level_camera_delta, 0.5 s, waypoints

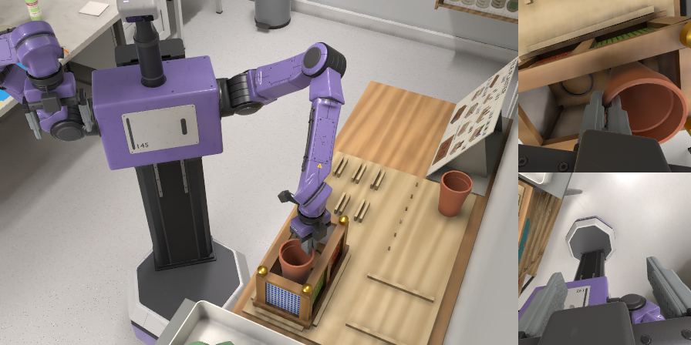R -432 854 973, 0 100 0, -98 0 -21, 94. L 111 1265 961, 0 100 1, -81 0 -59, 8. Base. Camera 1454, -1 72 70, 100 1 0

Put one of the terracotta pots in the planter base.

R500500501 L499508501499500501492 B500500500
